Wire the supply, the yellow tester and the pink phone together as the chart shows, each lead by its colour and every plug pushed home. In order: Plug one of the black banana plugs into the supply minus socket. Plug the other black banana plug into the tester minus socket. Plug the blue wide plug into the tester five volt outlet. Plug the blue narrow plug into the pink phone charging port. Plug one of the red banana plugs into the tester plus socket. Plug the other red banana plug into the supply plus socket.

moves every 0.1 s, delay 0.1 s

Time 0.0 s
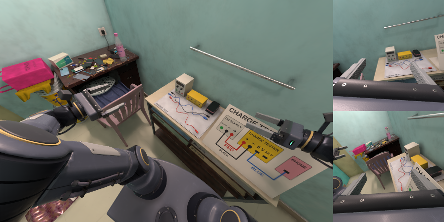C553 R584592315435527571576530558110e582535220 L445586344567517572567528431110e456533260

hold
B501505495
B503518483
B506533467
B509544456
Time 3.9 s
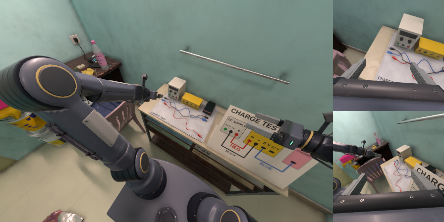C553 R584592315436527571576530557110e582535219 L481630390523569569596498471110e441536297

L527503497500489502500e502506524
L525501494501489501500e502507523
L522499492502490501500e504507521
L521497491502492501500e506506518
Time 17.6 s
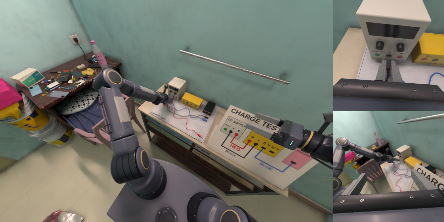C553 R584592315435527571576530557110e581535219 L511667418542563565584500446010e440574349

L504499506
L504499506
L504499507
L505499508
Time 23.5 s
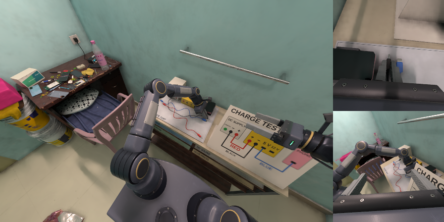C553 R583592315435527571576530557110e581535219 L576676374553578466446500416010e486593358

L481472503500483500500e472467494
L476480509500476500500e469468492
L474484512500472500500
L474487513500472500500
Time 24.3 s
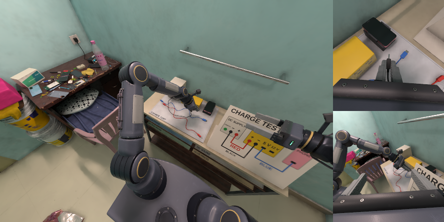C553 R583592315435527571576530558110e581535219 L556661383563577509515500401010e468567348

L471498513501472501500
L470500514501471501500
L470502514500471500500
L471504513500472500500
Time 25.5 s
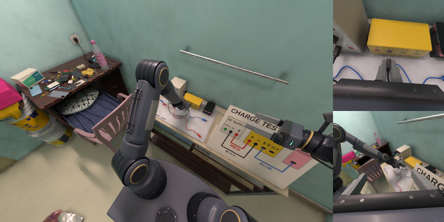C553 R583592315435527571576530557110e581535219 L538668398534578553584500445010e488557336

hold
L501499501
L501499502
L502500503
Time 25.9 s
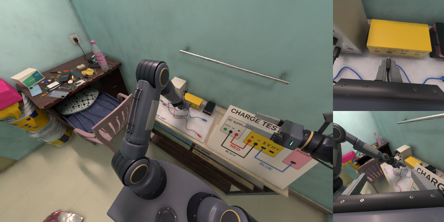C553 R583592315435527571576530557110e581535219 L538668399535578553583500445010e489557336

L502500504
L503499505
L503498506
L505499506
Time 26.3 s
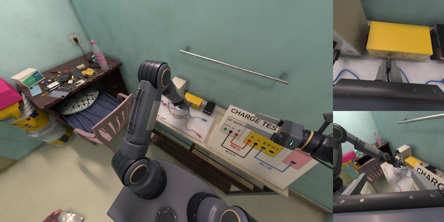C553 R583592315435527571576530557110e581535219 L539668401534578552584500445010e490558337

L505499506
L505499507
L505499508
L504499506
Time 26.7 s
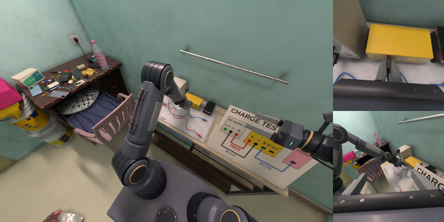C553 R584592315435527571576530557110e581535219 L541668403534578552584500445010e493559337

hold
L501499501
L499499498
hold
hold
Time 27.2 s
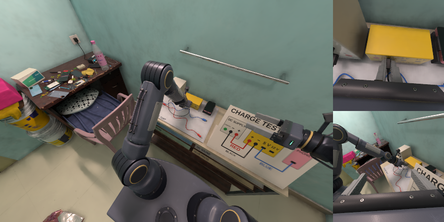C553 R584592315435527571576530557110e581535219 L540668403534578553584500445010e492559337

L499499498
hold
L499499498500500500515
L499499498500500500513
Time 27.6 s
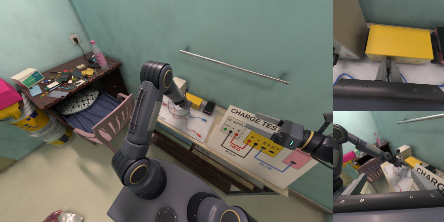C553 R583592315435527571576530557110e581535219 L540668403534578553584500445010e492559337

hold
hold
hold
hold
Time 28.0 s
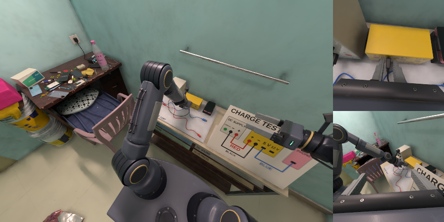C553 R583592315435527571576530557110e581535219 L540668402534578553584500445025e492558337

L499497499
L496486494
L495476488500503499500
L503481485500513498500
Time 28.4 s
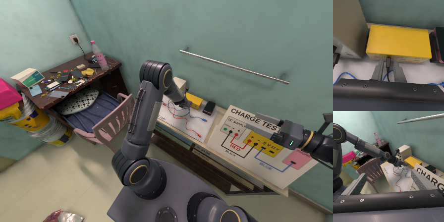C553 R583592315435527571576530557110e581535219 L540666401534578553584500445023e491556335

L511491484501523497500
L515497483501528496500
L516497483501528496500
L517498483501529495500
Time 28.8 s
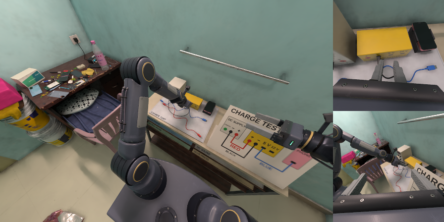C553 R584592315435527571576530558110e581535219 L543661394551576541565498424023e474556340

L517500482501529495507
L515501483501528495500e466536522
L515502482501529495500
L513503482501529495500
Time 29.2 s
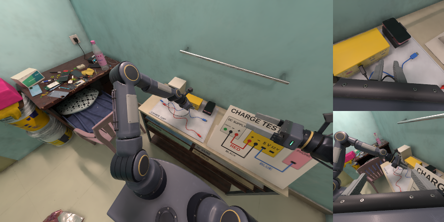C553 R584592315435527571576530557110e581535219 L551661387568572517527497404023e458568349

L513503481501529495500
L513504481501528495500
L512504482501527496500
L509504485501522497500
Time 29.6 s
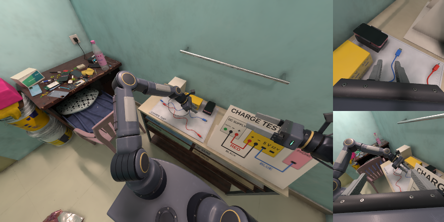C553 R584592315435527571576530557110e581535219 L557662379573567487484498401030e453583356

L507503489501516498500
L503501494500508498500
L501499498500502499500
hold
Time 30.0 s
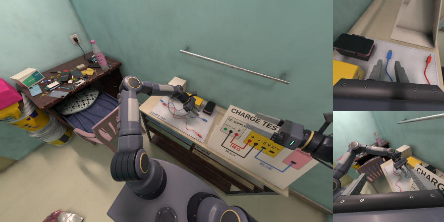C553 R583592315435527571576530557110e581535219 L560664375570564470460500408030e456591359

hold
L509507494500502500500
L519514488500504500500
L526519484500505501500
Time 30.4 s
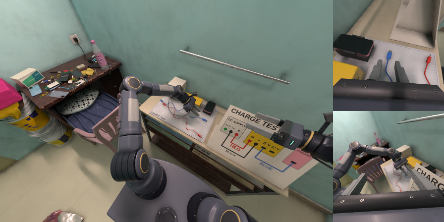C553 R584592315435527571576530557110e581535219 L561665374570564469459500409030e458592360

L526520485500505501500
L518518490e517518504
L507515495
L500508499
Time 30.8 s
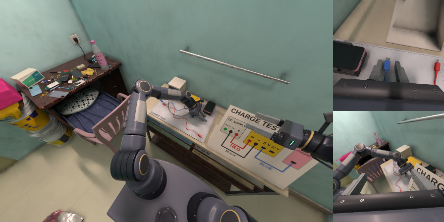C553 R583592315435527571576530557110e581535219 L571673368567565464453499412030e468599362

hold
hold
L500500499500500500470
hold
hold
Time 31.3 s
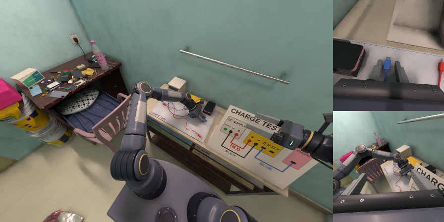C553 R583592315435527571576530557110e581535219 L571676368567565464453500411030e468601362

hold
hold
hold
hold
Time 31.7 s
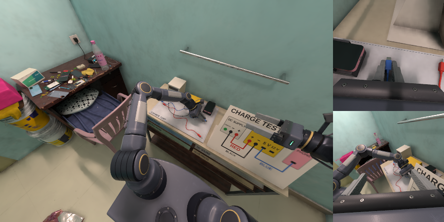C553 R583592315435527571576530557110e581535219 L572676368568565464454500411015e468601362

hold
L495487497500497500500
L491475497500493500500
L487473503500484500500
L484480510500477500500
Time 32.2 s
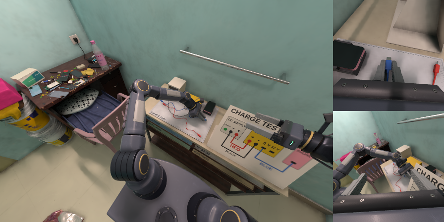C553 R583592315435527571576530558110e581535219 L570671368569565468458500409015e465595361

L483484514500474500500
L482487516500473500500
L483489515500473500500
L482491515500473500500
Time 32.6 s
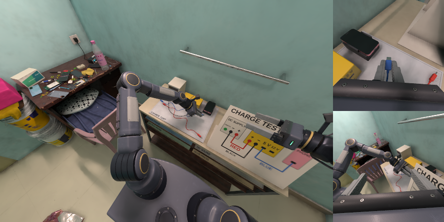C553 R583592315435527571576530558110e581535219 L563664373576565495494500400015e456582356

L482494515500473500500
L481496516501473500500
L480498516501473500500
L480499515500473500500
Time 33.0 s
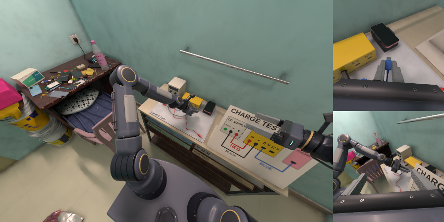C553 R583592315435527571576530558110e581535219 L555661380572565526534499406015e456571351

L480501514500473500500e521484491
L480503515501473500500
L486509515501476501500
L493515515500480501500
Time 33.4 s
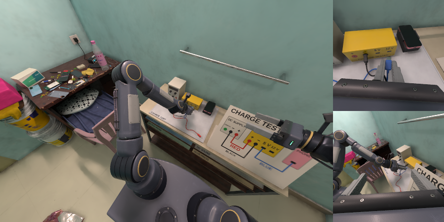C553 R583592315435527571576530557110e581535219 L546662387556564553569499428015e463565347

L502515516500486500500
L506510514500493500500
L505505508500497500500
hold
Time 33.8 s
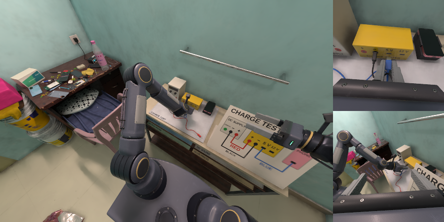C553 R583592315435527571576530557110e581535219 L546668394543565563583500444015e472569349

hold
hold
L500499501
L501499503
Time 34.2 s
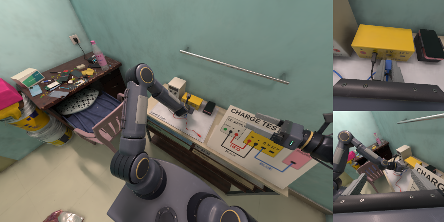C553 R583592315435527571576530557110e581535219 L547668395542565564583500445015e473569350

L502499504
L503499504
L503499505
L503499505
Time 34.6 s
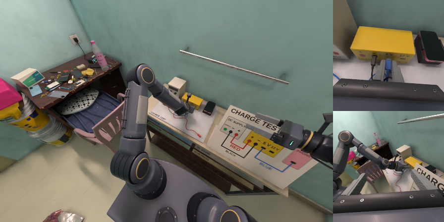C553 R583592315435527571576530557110e581535219 L548668397542565563583500445015e474569350

L504499507
L505499508
L504499507
hold
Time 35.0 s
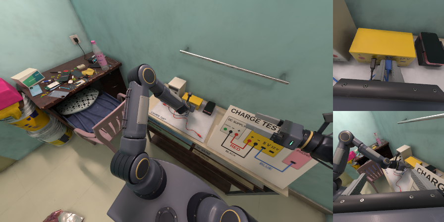C553 R584592315435527571576530557110e582535220 L549668398542565563583499445015e475570350

L500499501
L498499498
hold
hold
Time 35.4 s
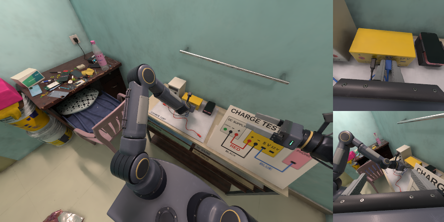C553 R584592315435527571576530557110e581535219 L548668398542565564583500445015e475570350

L499499498500500500514
L499499498500500500513
hold
hold
hold
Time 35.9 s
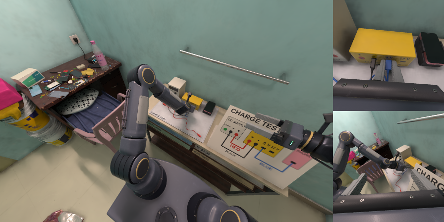C553 R583592315435527571576530557110e581535219 L548668398542564564584500445020e475570350

hold
L499497498
L495486495500499500500
L489475492500497500500
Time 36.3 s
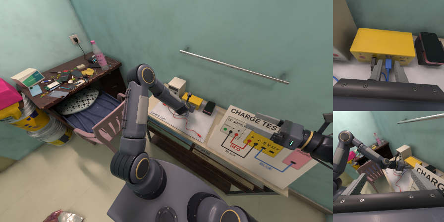C553 R583592315435527571576530557110e581535219 L548667397542565564584500445028e474569350

L477479499500487500500
L466490510500476500500
L461497515501471500500e511494493
L460498515501471501500e511497496
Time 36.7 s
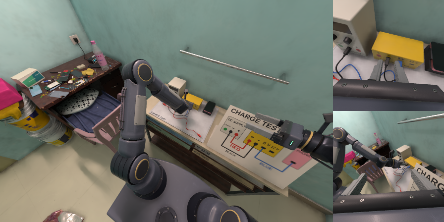C553 R584592315435527571576530557110e581535219 L537660399526564572594499467028e473562345

L459500515501470501500
L459502514500470500500
L460504513500470500500
L460504513501470500500
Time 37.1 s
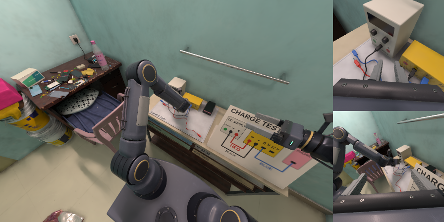C553 R583592315435527571576530557110e581535219 L520660405492564576599500510028e477562344

L461506511501471501500
L462506510501472501500
L469505508500477500500
L478504505500484500500
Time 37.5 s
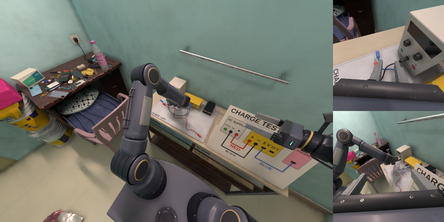C553 R583592315435527571576530557110e581535219 L504663410461563567587500550028e480567347

L488502503501491500500
hold
hold
hold
L491505505499497500500
